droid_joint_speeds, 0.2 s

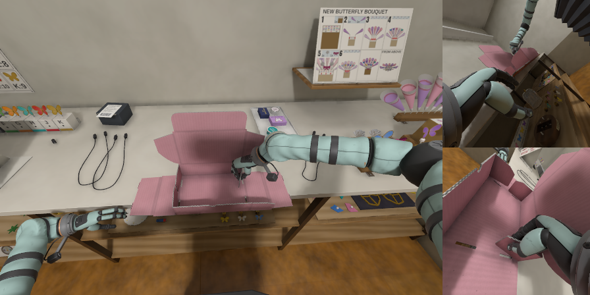R joints 76 57 -82 99 102 -41 -4, 500 -105 865, 0 0 -100, 38 92 0, 0, tips 12 32 104, 18 40 105, 7 42 104. L joints 11 33 14 68 147 -111 -63, 406 327 779, 20 -66 -73, -21 70 -69, 57, tips 13 -4 104, 18 -74 105, 4 -74 105. Torso joints 241. Base. Camera 143 -5 1370, 71 -6 -70, -7 -100 1

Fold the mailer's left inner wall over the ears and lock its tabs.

[0.00, 0.00, 0.00, 0.00, 0.00, 0.00, 0.00, 1.00, 0.000, 0.000, 0.000, 0.000, 0.000, 0.000, 0.000, 0.000, 0.000, -0.13, -0.32, -0.08, 0.54, -0.39, 0.42, 0.06, 0.30, 0.000, 0.000, 0.000, 0.000, 0.000, 0.000, 0.000, 0.000, 0.000, 0.000, 0.000, 0.000, 0.00]
